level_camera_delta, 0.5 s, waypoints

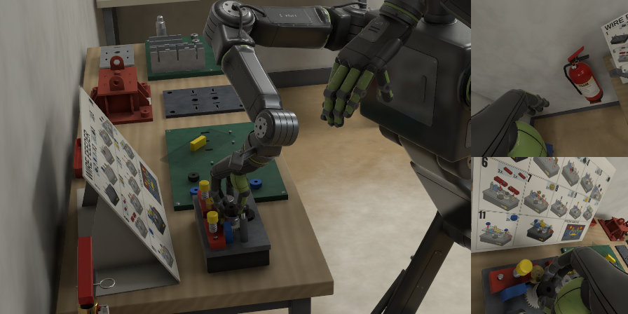R -40 802 1281, 2 100 -1, -81 2 59, 16, tips 14 32 124, 24 62 125, 5 63 125, -10 41 59, -21 39 53. L 170 488 1065, 0 100 0, 85 0 53, 96, tips 15 12 123, 21 -106 124, 4 -106 125, -13 -107 122, -28 -104 102. Base. Camera 1766, -2 47 88, 100 4 0

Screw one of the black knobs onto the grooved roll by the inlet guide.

R497500502500632499487t502511496i498495499m501495498r499501498l500501499 L499500501500500500500 B500500500
